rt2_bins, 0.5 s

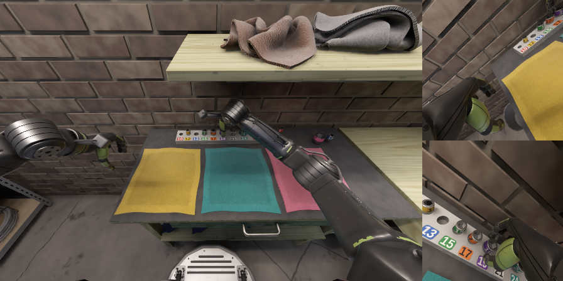R 601 -55 841, 8 1 -100, 100 -1 8, 36, tips 15 21 124, 23 72 126, 6 72 125, -10 40 66, -22 39 59. L 407 329 887, 0 1 -100, -100 1 0, 60, tips 15 -9 124, 24 -84 125, 6 -84 125, -10 -40 66, -22 -39 60. Base. Head 0 45. Camera 103 2 1278, 71 0 -71, 0 -100 0

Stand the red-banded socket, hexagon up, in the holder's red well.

0 125 108 154 128 128 128 183 128 133 127 128 124 127 128 125 127 128 128 128 128 128 128 128 128 128 128 128 128 96 128 128 128 128 128 128 128 128 128 128 128 128 128 128 128 128 128 128 128 128
